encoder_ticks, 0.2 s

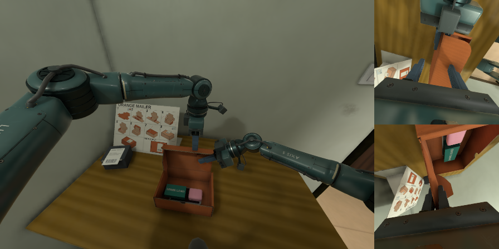R joints 67 42 -80 92 -57 44 -63, 492 -28 163, 3 86 -51, -100 4 0, 10. L joints 109 9 -104 76 110 -84 -29, 495 0 257, 1 1 -100, -100 5 -1, 59. Torso joints 398. Base. Head 4 32. Camera 118 7 568, 85 6 -53, 7 -100 0
2807,2523,1143,3093,1395,2554,1335,10,3288,2151,860,2914,3304,1091,1713,59,398,0,0,2048,2095,2412

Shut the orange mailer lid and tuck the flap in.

2805,2522,1145,3087,1399,2551,1340,0,3264,2160,846,2955,3287,1125,1739,60,398,0,0,2048,2094,2412
